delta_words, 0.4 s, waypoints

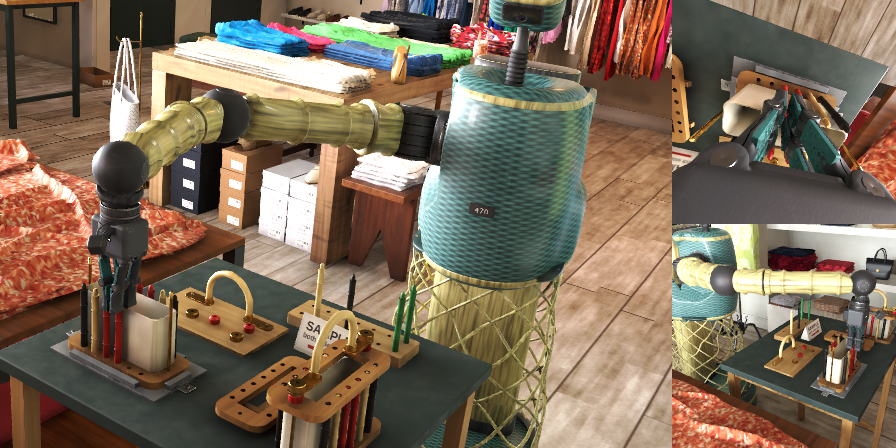R -297 660 1268, 0 100 0, -84 0 54, 5. Base. Camera 801, 4 36 93, 99 -10 0

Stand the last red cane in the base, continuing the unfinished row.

R near 1 tipaway 0 open 15
